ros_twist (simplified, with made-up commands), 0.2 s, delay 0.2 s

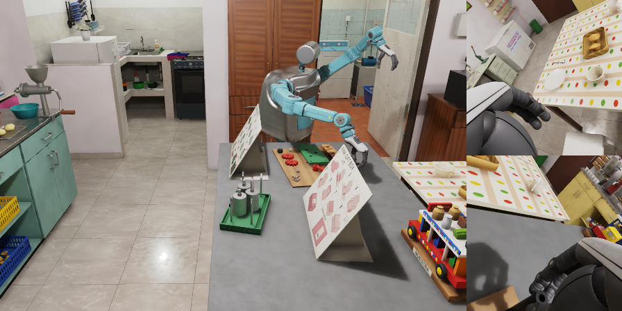R 678 -468 92, 0 1 -100, 97 -24 0, 10, tips 15 34 124, 24 58 126, 6 59 126. L 493 328 406, 0 0 -100, -100 0 0, 69, tips 15 -5 125, 24 -89 126, 7 -89 126. Base. Camera 1229 -2080 854, -58 71 -41, 78 63 -1

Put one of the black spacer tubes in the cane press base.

right_twist: {linear: {x: 0.000, y: 0.000, z: 0.054}, angular: {x: 0.00, y: 0.00, z: 0.00}}
right_gripper: {position: 0.000}
right_thumb: {thumb_x: 0.000, thumb_y: 0.000, thumb_z: 0.000}
right_index: {index_x: 0.000, index_y: 0.000, index_z: 0.000}
right_middle: {middle_x: 0.000, middle_y: 0.000, middle_z: 0.000}
left_twist: {linear: {x: 0.000, y: 0.000, z: 0.000}, angular: {x: 0.00, y: 0.00, z: 0.00}}
left_gripper: {position: 0.069}
left_thumb: {thumb_x: 0.000, thumb_y: 0.000, thumb_z: 0.000}
left_index: {index_x: 0.000, index_y: 0.000, index_z: 0.000}
left_middle: {middle_x: 0.000, middle_y: 0.000, middle_z: 0.000}
cmd_vel: {linear: {x: 0.000, y: 0.000}, angular: {z: 0.00}}
